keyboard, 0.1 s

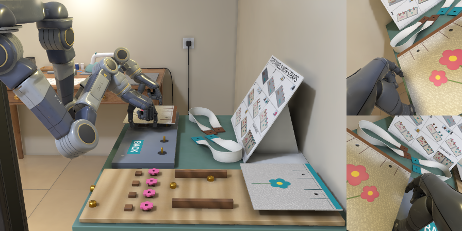R -113 422 1234, 2 99 10, 100 -2 -5, 44, tips 13 7 124, 14 87 126, 6 44 73, -10 40 65, -21 39 59. L -103 422 1473, 2 99 -11, -100 2 4, 44, tips 13 -6 124, 14 -87 125, 7 -44 73, -10 -41 65, -21 -40 58. Base. Camera 473, 0 30 95, 100 1 0

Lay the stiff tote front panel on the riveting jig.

R> d1 f3 s1 z2 L> d2 f3 s1 z2
